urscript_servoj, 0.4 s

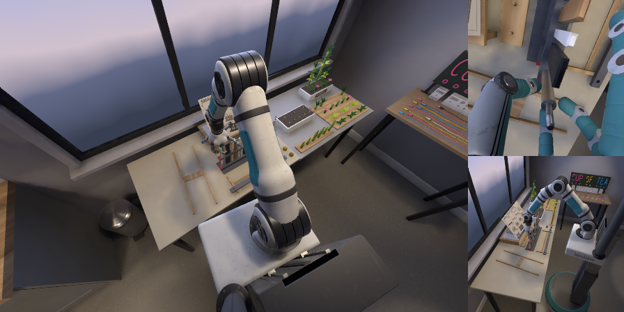R joints 0 42 106 -3 34 -148, 568 -7 213, -3 -3 -100, -87 50 1, 30, tips 0 -23 147, 101 -33 138, 15 20 146, -13 18 146, -107 -35 135. Torso joints 861. Base. Camera 8 158 1015, 50 -22 -83, -41 -91 0
servoj([0.0014, 0.7267, 1.8501, -0.0504, 0.5904, -2.5781])
rq_move(206)
set_thumb([0.000, -0.023, 0.147])
set_index([0.101, -0.033, 0.138])
set_middle([0.015, 0.020, 0.146])
set_ring([-0.013, 0.018, 0.146])
set_little([-0.107, -0.035, 0.135])
set_torso([0.861])
set_base([0.000, 0.000, 0.0000])

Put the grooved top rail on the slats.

servoj([0.0021, 0.6723, 1.8657, -0.0477, 0.6289, -2.5821])
rq_move(205)
set_index([0.112, -0.036, 0.130])
set_middle([0.014, 0.019, 0.146])
set_ring([-0.013, 0.019, 0.146])
set_little([-0.113, -0.036, 0.129])
set_base([0.000, 0.000, 0.0001])
